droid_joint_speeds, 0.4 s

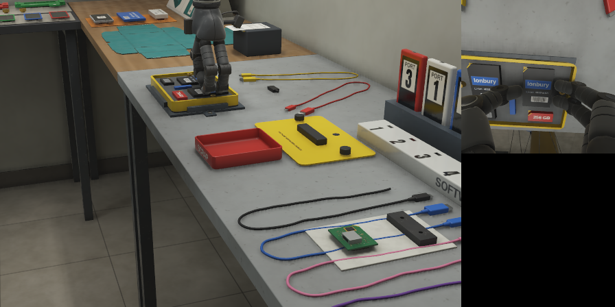R joints -14 132 -1 121 -53 25 -91, 566 -550 887, -1 1 -100, -71 -71 0, 53, tips 0 -38 162, 15 38 164, -15 37 164. Torso joints 498. Base. Camera -637 -1195 1278, 83 41 -37, 44 -90 -1

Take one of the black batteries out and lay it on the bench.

[-0.02, -0.01, 0.00, 0.00, 0.01, -0.03, 0.00, 0.65, 0.000, 0.000, 0.000, 0.000, 0.000, 0.000, 0.000, 0.000, 0.000, 0.000, 0.000, 0.000, 0.000]
